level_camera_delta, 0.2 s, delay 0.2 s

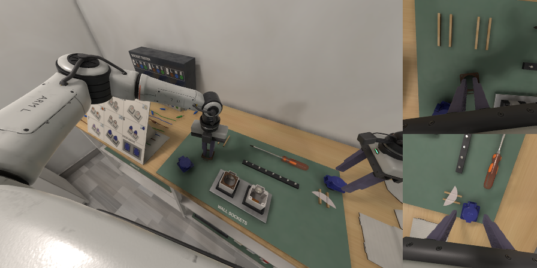R 511 459 208, 0 100 0, 39 0 92, 72. L 30 500 344, 0 100 0, 96 0 -29, 16. Base. Camera 545, 0 74 68, 100 0 0

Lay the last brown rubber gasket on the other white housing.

R500500500 L525448470500559501502 B500500500
